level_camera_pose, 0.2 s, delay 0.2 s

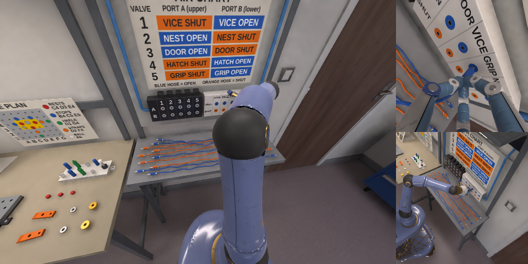R 207 363 637, -16 64 75, 77 -40 50, 0, tips 0 -6 147, 7 6 147, -7 7 148. Base. Head -10 41. Camera 617, 0 66 75, 100 0 0
R552591409484564575577460550000t500500500i500500500m500500500 B500500500 E500500

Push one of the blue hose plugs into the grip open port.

R551591414484564575577460550004t500514492i499498499m519486487
